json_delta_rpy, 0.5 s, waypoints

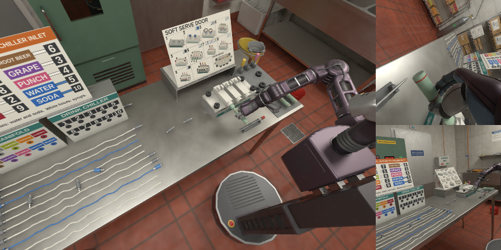R 392 103 926, 34 10 -94, -28 96 0, 18, tips 12 24 104, 20 55 105, 5 55 105, -9 36 47, -18 35 43. Base. Camera -32 552 1703, 48 -18 -86, -29 -96 4

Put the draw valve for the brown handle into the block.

{"arm": {"position": {"x": 11.5, "y": 3.4, "z": 0.3}, "grip": 0.04, "thumb": {"thumb_x": 1.2, "thumb_y": 16.5, "thumb_z": -5.0}, "index": {"index_x": -1.0, "index_y": -8.2, "index_z": -2.2}, "middle": {"middle_x": -0.3, "middle_y": -7.7, "middle_z": -2.9}, "ring": {"ring_x": -0.3, "ring_y": -0.6, "ring_z": -0.6}, "little": {"little_x": 0.5, "little_y": -0.4, "little_z": 0.1}}, "base": {"forward": 0.1, "left": 0.2, "turn_left": 0.0}}
